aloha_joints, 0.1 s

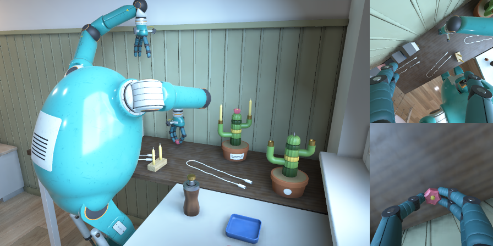R joints 98 21 -82 70 83 -77 -17, 512 48 776, 0 1 -100, 5 100 1, 23, tips 0 -19 144, 12 21 146, -12 21 146. L joints 151 71 -87 91 -49 111 -47, 400 186 1256, 0 0 -100, -28 -96 0, 126, tips 0 75 145, 12 -74 147, -12 -74 147. Torso joints 434. Base. Camera -512 -925 1319, 71 64 -30, 67 -75 -1
[2.641, 1.231, -1.517, 1.592, -0.861, 1.946, -0.828, 1.00, 0.000, 0.075, 0.145, 0.012, -0.074, 0.147, -0.012, -0.074, 0.147, 1.708, 0.374, -1.433, 1.220, 1.453, -1.345, -0.304, 0.18, 0.000, -0.019, 0.144, 0.012, 0.021, 0.146, -0.012, 0.021, 0.146, 0.434, 0.000, 0.000, 0.000]

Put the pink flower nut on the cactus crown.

[2.639, 1.230, -1.518, 1.593, -0.861, 1.944, -0.827, 1.00, 0.000, 0.075, 0.145, 0.012, -0.074, 0.147, -0.012, -0.074, 0.147, 1.734, 0.481, -1.422, 1.373, 1.481, -1.375, -0.291, 0.06, 0.000, -0.005, 0.139, 0.012, 0.008, 0.142, -0.012, 0.008, 0.142, 0.435, 0.000, 0.000, 0.000]
